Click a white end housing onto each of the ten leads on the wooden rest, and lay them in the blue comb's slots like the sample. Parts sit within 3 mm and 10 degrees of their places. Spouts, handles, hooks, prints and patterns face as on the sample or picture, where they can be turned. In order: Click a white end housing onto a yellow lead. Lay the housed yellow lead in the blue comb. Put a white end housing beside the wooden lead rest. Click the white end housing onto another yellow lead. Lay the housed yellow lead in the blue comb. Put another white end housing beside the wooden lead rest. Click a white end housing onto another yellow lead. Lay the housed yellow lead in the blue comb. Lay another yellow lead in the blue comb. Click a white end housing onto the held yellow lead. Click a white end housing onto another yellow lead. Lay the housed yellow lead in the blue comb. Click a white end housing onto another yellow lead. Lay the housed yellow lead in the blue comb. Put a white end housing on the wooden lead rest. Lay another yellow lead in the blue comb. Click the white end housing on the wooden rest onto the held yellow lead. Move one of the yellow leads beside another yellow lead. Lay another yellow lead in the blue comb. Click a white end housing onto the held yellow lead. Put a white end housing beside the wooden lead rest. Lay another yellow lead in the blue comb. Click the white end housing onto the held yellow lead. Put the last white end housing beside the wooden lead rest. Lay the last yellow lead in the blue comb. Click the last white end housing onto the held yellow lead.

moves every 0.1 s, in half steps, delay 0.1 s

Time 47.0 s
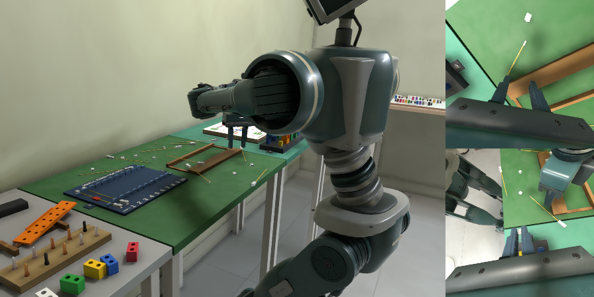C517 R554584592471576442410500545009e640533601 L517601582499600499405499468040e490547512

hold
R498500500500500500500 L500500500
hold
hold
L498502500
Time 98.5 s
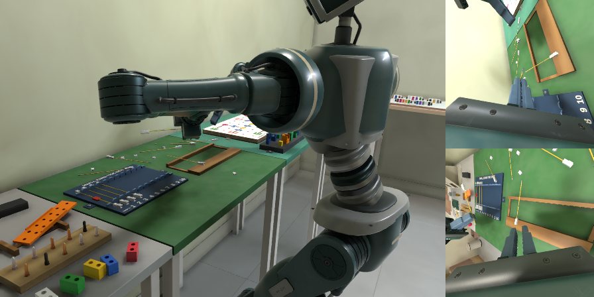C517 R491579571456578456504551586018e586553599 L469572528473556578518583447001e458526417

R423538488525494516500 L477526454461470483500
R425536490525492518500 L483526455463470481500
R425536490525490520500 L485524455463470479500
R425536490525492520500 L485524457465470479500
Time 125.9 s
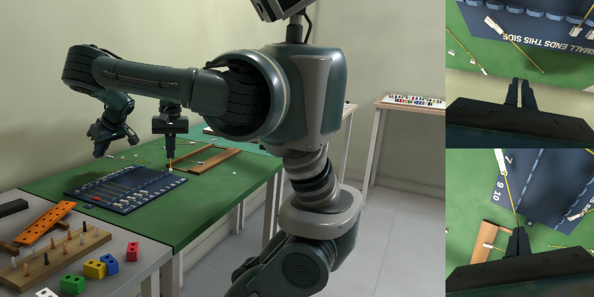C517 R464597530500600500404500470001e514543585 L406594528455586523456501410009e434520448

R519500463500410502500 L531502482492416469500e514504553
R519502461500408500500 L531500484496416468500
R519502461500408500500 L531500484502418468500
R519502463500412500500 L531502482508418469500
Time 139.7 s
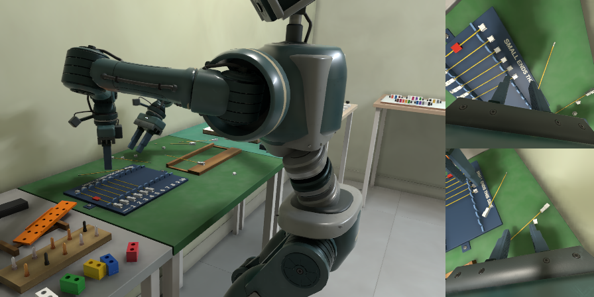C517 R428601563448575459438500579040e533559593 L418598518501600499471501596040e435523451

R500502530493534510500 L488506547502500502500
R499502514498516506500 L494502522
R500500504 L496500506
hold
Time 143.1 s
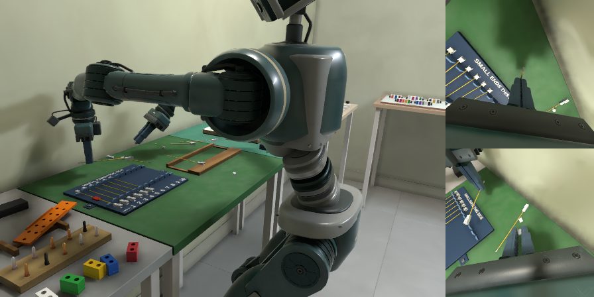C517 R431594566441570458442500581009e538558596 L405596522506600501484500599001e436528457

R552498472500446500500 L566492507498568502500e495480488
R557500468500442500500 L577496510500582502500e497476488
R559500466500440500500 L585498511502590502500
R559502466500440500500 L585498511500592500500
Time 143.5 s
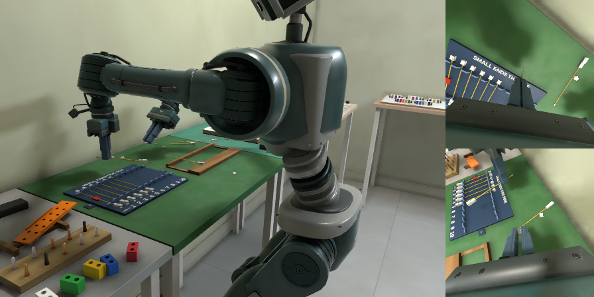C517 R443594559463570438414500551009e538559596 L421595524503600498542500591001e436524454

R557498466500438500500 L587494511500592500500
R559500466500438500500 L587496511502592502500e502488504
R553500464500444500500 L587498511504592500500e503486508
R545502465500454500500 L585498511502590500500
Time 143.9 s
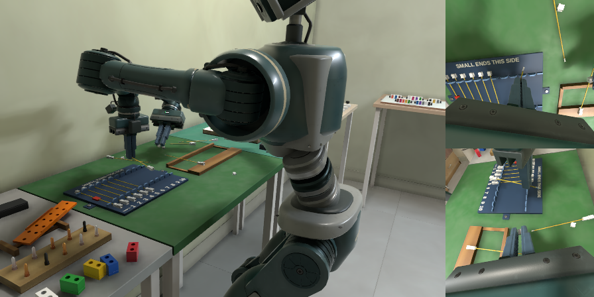C517 R454594552492569429401500511009e534558594 L439594526501600499590500544001e436521454

R531502466500468500500 L577498512502582500500
R517500467500482500500 L565496515502570500500
R508500475 L544498523502546498500
R501502484 L524500530500524498500
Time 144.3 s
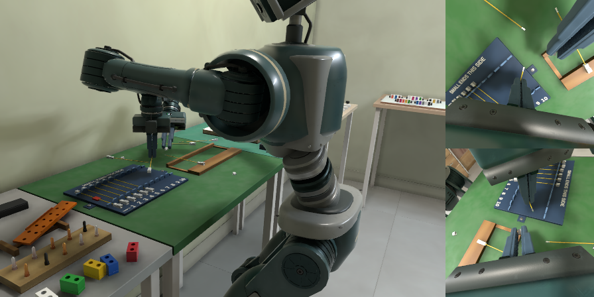C517 R458594546500569428400500500009e532559593 L451593530500600500600500502001e437522458

R499502492500500500500 L508500527500508500500
L503500516
L499500508
hold
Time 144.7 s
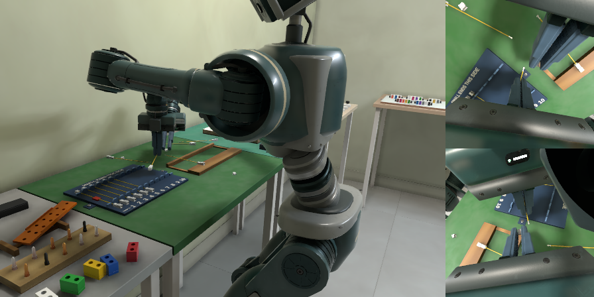C517 R457594545500569428400500499009e532559592 L452594534500600500600500500001e439522462

hold
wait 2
L504500498
L510500499
L518500499500502500500
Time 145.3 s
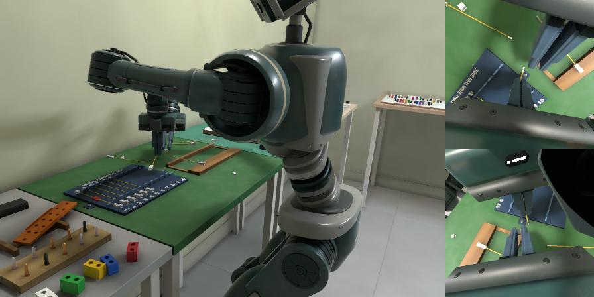C517 R457594545500569428400500500009e532559592 L453594533500600500600500500001e439522462

L524500502e504492506
L522500502
R502500500 L514500503
L506502504
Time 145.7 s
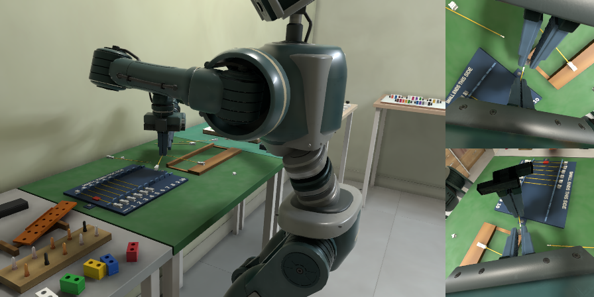C517 R458594545500569428400500500009e532559592 L457594534500600500600500499001e439521463

L501502508
L499500510
L499500508
hold
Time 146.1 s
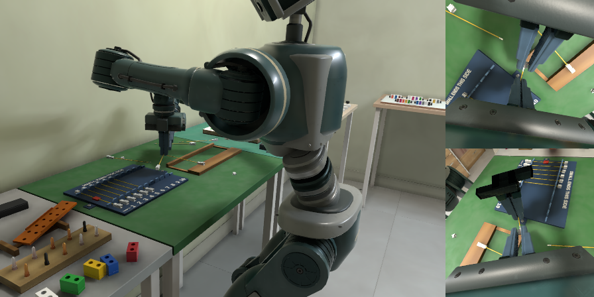C517 R458594545500570428400500500009e532559592 L457594535500600499600500499001e440522465

L500500504
hold
hold
hold
hold
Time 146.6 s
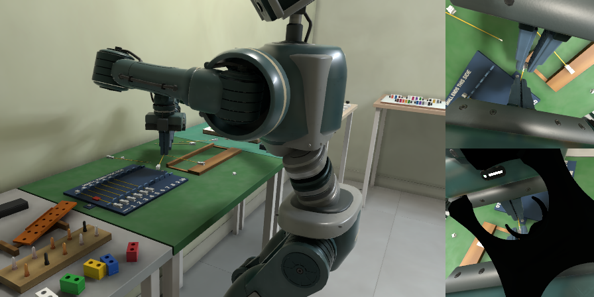C517 R458594546500570428400500500009e532558592 L457594536500600500600500499001e440522465

hold
R500500500
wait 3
L500500504
R500500498 L499500508
R500500496498500500500 L499500512502500500500
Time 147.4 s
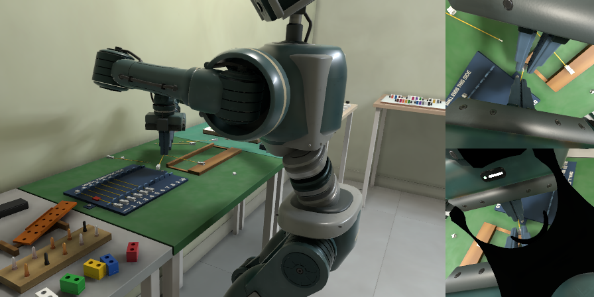C517 R458594545500569428400500500009e532559592 L457594536500600500600500499001e441522466

R501500492 L499498512
R503498488 L501498514504500500500
R503498484496498500500 L501496514
L501496514
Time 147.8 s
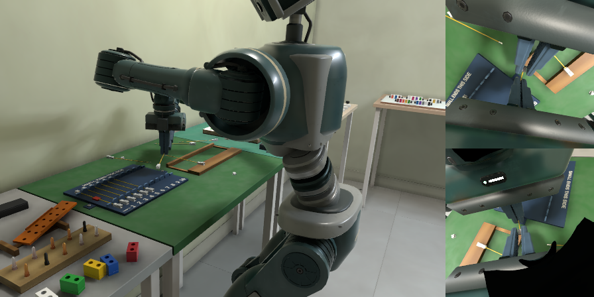C517 R458594546499570429400500501009e533558593 L457594537500600500600500499001e441523466

hold
hold
R501500484 L499498510
R501500486496498500500 L499498508
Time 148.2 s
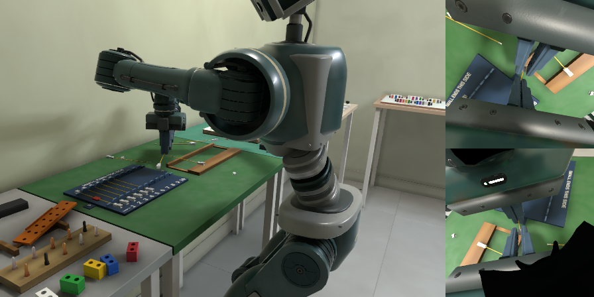C517 R458594546500570428400500500009e533558593 L457594538500600499600500499001e441523467

R501500492498498500500 L500498502502500500500
R500500498 L500500498
R500500500 L500500496500500500500
R500502502500500500500
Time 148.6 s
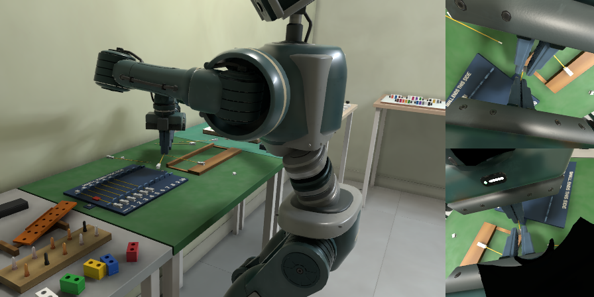C517 R458594545500569428400500499009e532559592 L457594537500600499600500499001e441522466

R500500504
L500500498
hold
hold
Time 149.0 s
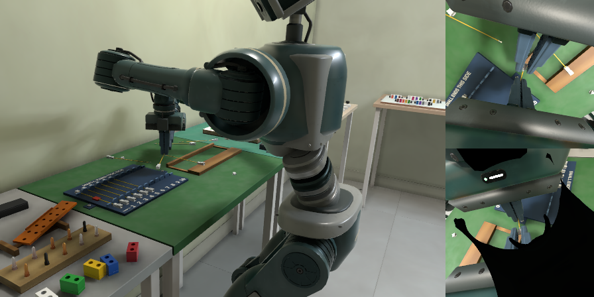C517 R458594546500569428400500500009e532558592 L457594537500600499600500499001e441522466

hold
L500500496
L498500494
L499500492
L499500492
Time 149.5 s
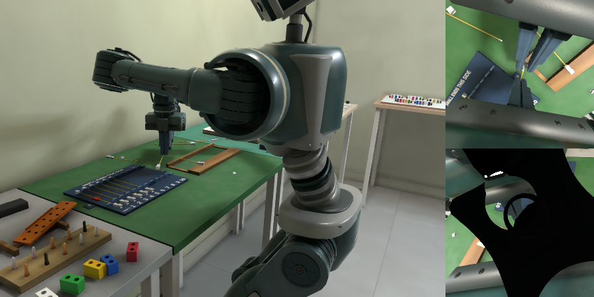C517 R458594546500569428400500500009e532558592 L457594536500600499600500499001e440522465

hold
L500500498500502500500
L502500502
L500500504
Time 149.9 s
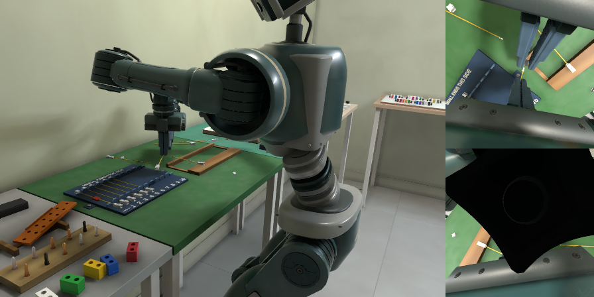C517 R458594546500569428400500500009e532558592 L457594535500600500600500498001e440522464

L500500506
L501500508
hold
L500500502
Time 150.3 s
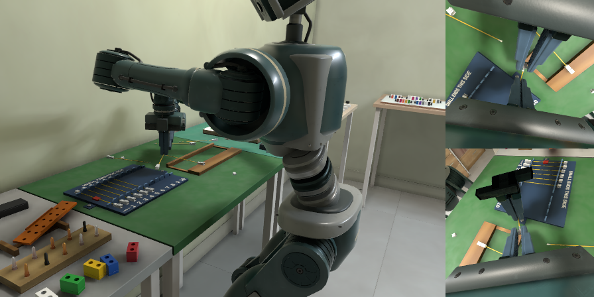C517 R458594546500569428400500500009e532558592 L457594536500600499600500498001e440523466

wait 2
L500500502
R500500498 L500500506
R500500496 L499500512
R500500494 L501500514502500500500
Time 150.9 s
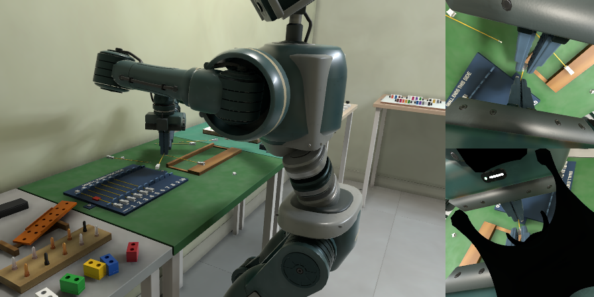C517 R457594546500570428400500500009e532558592 L457594537500600499600500498001e441523467

R501500492498500500500 L501500514
R501498486 L501498516504500500500
R501498482 L501496516
R502498478494498500500 L501496518506500500500
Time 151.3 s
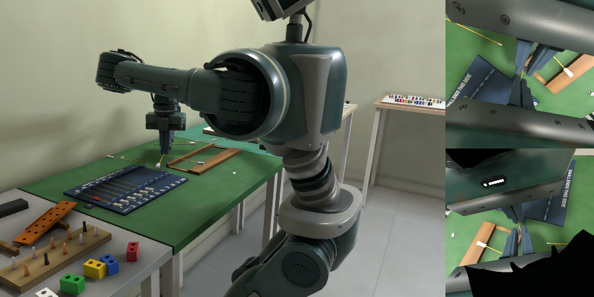C517 R457594546499570429400500501009e533558593 L457594538500600499600500498001e441523468

hold
R502500480
R501500482 L501496512
R501500486496498500500 L499496508
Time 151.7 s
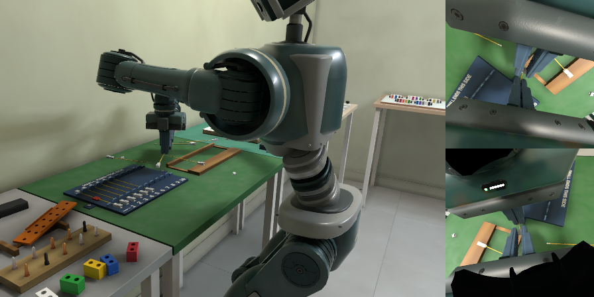C517 R457594546500570429400500501009e533558593 L457594539500600499600500498001e442523468

R501502492498498500500 L500498502504500500500
R500502498 L500500498500500500500e500492498
R500502502500498500500 L500500496
R500502504 L500500496
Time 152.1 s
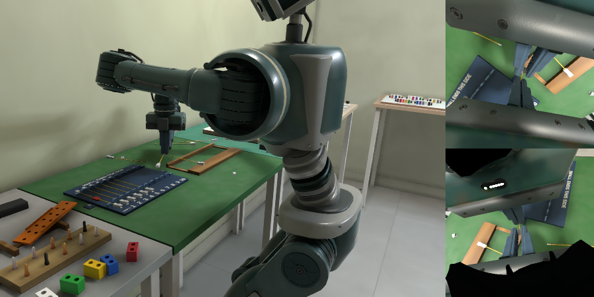C517 R458594546500570428400500499009e532559592 L457594538500600499600500498001e442522468

hold
R500502506
hold
hold
hold
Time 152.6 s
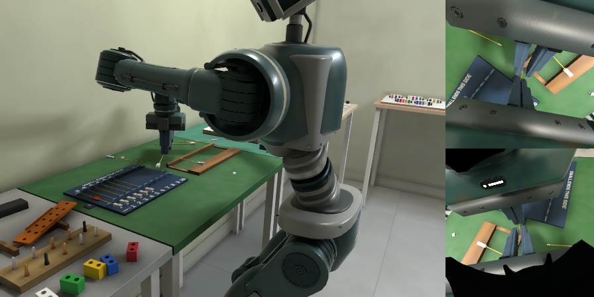C517 R457594546501570428400500499009e532559592 L457594538500600499600500498001e441522467

R500500506502502500510
hold
hold
hold
R500500502
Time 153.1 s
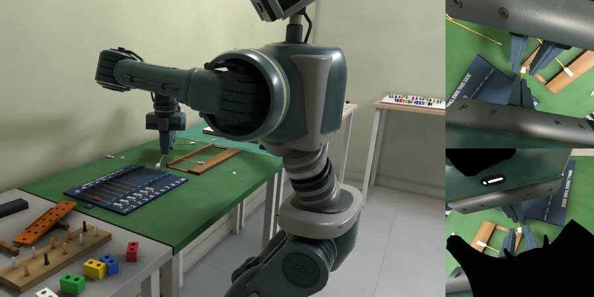C517 R457594546500570429400500500019e532558593 L457594538500600499600500498001e441522467

R499500508
R500500520500498500500 L498500498500498500500
R499500536502498500500 L494500494500494500500
R496504548508490501500 L485502485500484500500
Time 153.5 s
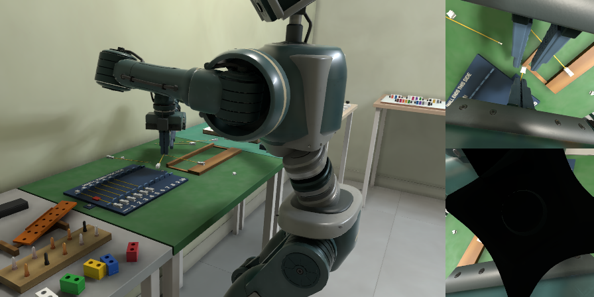C517 R457594552501571429400500498019e532558593 L456594537500600499600500502001e441522466

R492506556516478501500 L474504474500470500500
R487512559526464504521 L461506463500456500500
R483514567536452507500 L453506454500446500500
R480516575541444511500 L448506450500442500500e480492446
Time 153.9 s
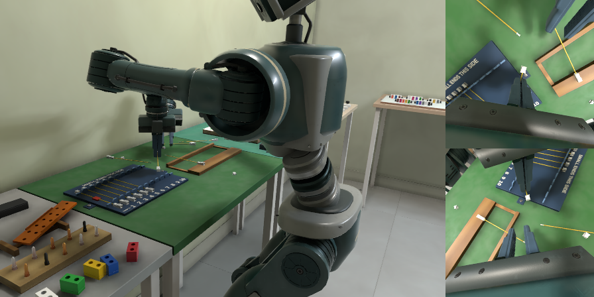C517 R455596565516584448405500470032e522551590 L448595529500600499594500534001e437522459

R480516577541442517500 L448506448500442500500
R480518579540442523500 L448506448500440500500
R480518579538442525500 L448506448500440500500
R480518579534442529500 L450506450500442502500
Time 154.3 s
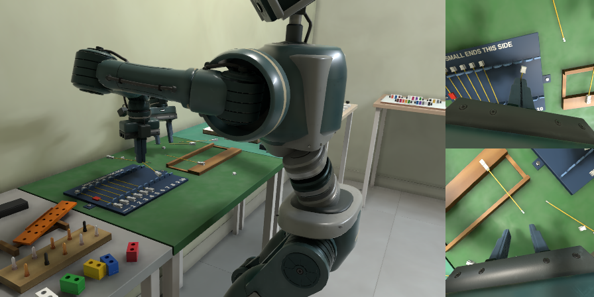C517 R451599580518596477422499437040e516544587 L438596519501600500574500567001e434522447

R482516575530444530500 L455506456500448502500e493492459
R485514565524454530500 L466504467500462500500e495496465
R488510547516464523500 L478502478500476500500e497496482
R492508527509478515500 L489502489500488500500e499500490
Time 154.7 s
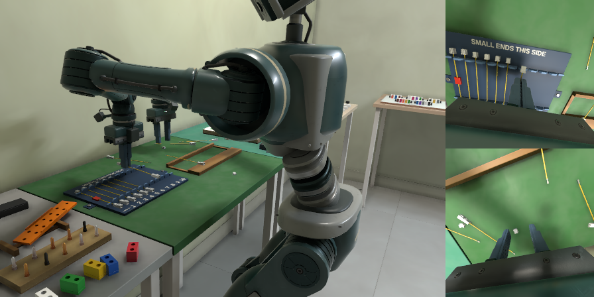C517 R448602594503600498449500414040e521543591 L430597511500600500552500586001e433521440

R497504512504490506500
hold
hold
hold
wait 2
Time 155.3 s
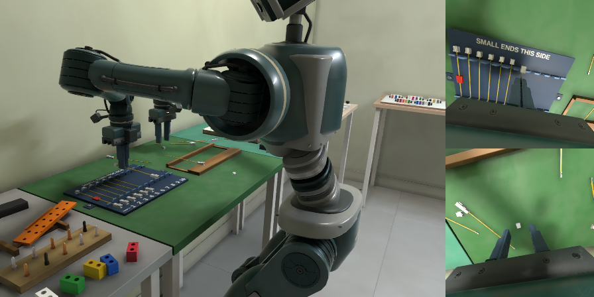C517 R447603595500600500452500412040e522543592 L430597511500600500550500587001e433521440

hold
R500502500500500500478 L500504500500498500500
R502506502 L500508500
R502516504500502500500 L498520500
R504526504 L498530500
R502530500 L500534500
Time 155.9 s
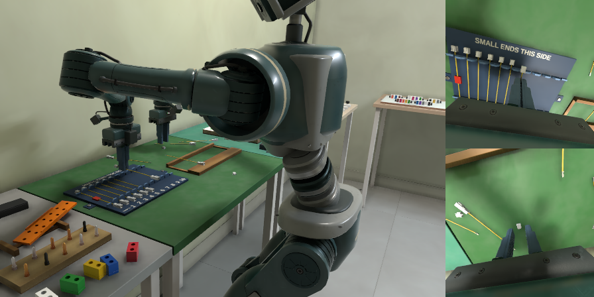C517 R448605596500600500452500412018e523545592 L430600511500600500549500587001e432523440

R502528500 L500532500
R500520500 L500524500
R498510500500500500482 L500514500500500500511
hold
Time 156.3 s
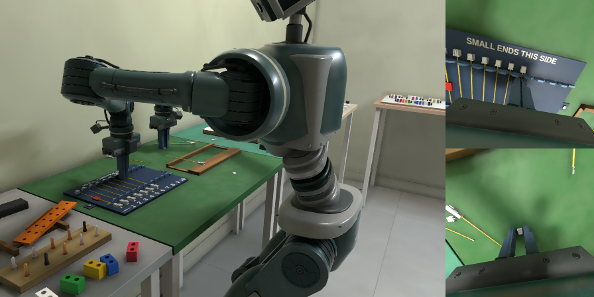C517 R448610596500600500452500412018e523546591 L430606511500600500549500587001e432526441

hold
R498504498
hold
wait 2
L502498502
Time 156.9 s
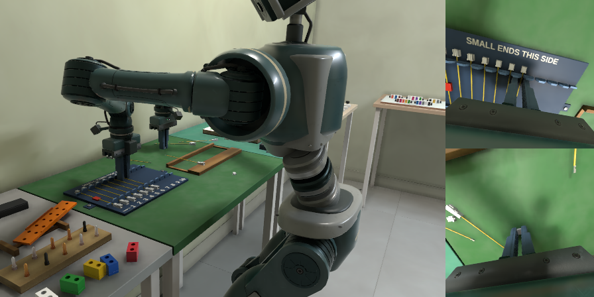C517 R448610596500600500452500413009e522546591 L429606511500600500549500587011e432526441

R498502498 L502492502
R498490498 L500472502
R500476498 L498456502
R500456500 L498458504500504500500
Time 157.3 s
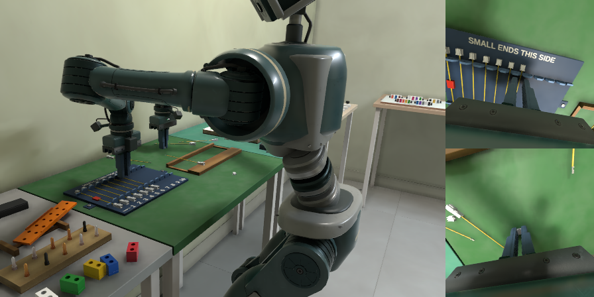C517 R448607596500600500452500412009e523545592 L430601511500600500549500587012e432524440

R502446500 L499474508500514500500e502484504
R506448494500504500500 L498488520498534498500e504490522
R515460487500510500500 L496498532496556498500
R530480474500520500500 L493500544494574496500
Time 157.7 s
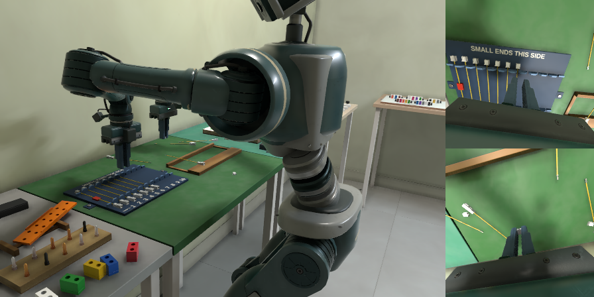C517 R450597594500600500447500415009e525541594 L429597516501600498573500568012e433522444

R543496461500528498500 L492502548494584496500
R552508454500532498500 L492502550494588498500
R556512448500536500500 L492500552494592500500e521508566
R560512446498538500500 L492500554494592500500e525506566
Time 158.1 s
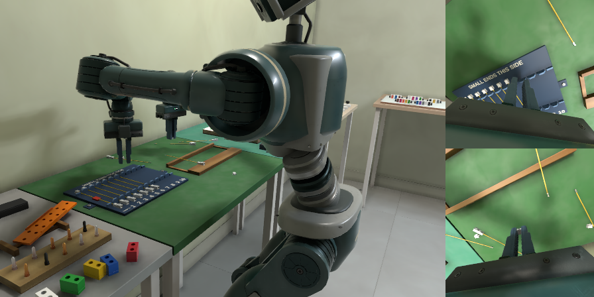C517 R461598583499600501428500430009e534543599 L427597527501600493600500510012e437525457

R560512446498538498500 L492500552494590500528e527508564
R558512446498538498500 L492502550494590502500
R558512446500538500500 L492502552494590504500
R558510448500538500500 L494500552494592504500
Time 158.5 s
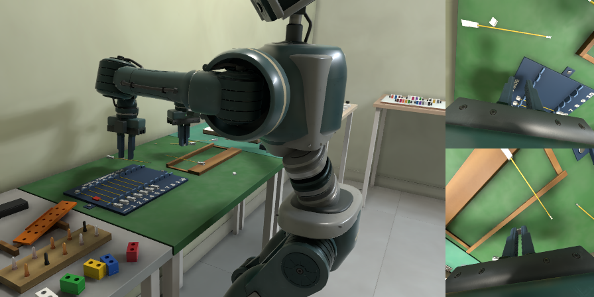C517 R474601572499600500412500453009e542546601 L426598538494599490585500447037e443528470

R556512448500536498500 L494500552496592506500
R548510456498532498500 L492502552496590506500e531504540
R539508465498526500500 L492502554496592506500e533502543
R524504480500516500500 L492500554498592506500
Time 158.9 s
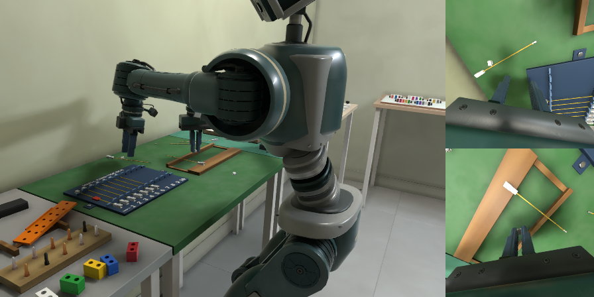C517 R482602564500600500404500471009e547548602 L424598547486599493542500409040e450529480

R511502489 L492500550500588506500
R504502496500502498500 L493500544500578506500
L495500538500566506500
L498500524500542504500
